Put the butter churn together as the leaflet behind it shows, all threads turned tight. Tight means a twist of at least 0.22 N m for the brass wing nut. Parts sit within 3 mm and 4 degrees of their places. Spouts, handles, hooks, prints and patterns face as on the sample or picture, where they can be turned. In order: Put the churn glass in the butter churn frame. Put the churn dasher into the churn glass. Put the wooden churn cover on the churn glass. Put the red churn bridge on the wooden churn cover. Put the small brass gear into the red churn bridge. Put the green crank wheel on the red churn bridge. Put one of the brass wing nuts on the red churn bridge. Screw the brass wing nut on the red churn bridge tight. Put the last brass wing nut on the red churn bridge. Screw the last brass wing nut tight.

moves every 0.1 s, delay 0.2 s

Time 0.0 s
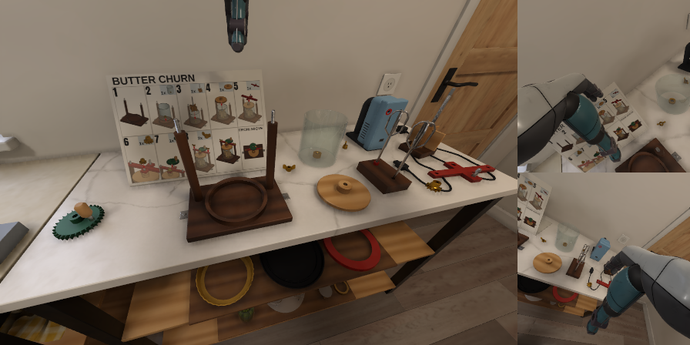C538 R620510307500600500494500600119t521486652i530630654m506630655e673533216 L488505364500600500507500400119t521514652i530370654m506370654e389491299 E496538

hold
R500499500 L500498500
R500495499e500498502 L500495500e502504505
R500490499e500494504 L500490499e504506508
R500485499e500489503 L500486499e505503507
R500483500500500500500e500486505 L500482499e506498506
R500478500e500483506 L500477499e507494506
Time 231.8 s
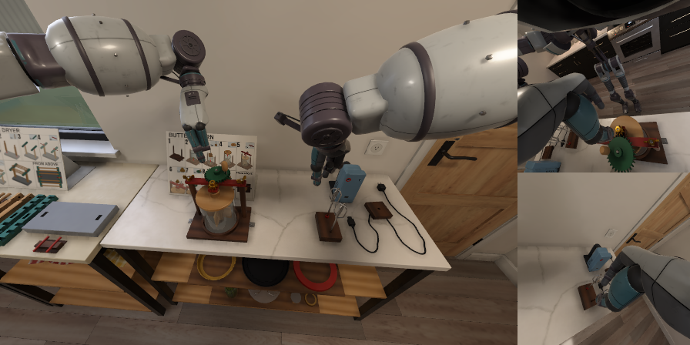C540 R545590351500600500575500567010t521536654i523580655m509554593e627497299 L455576365500600500466500594030t521477654i522407655m509446593e373517315 E504541

hold
hold
hold
hold
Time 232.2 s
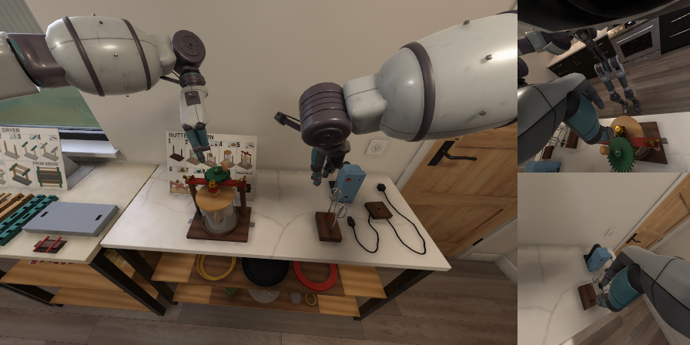C540 R545590351500600500575500567010t521536654i523580655m509554593e627497299 L455576365500600500466500594030t521477654i522407655m509446593e373517315 E504541

done
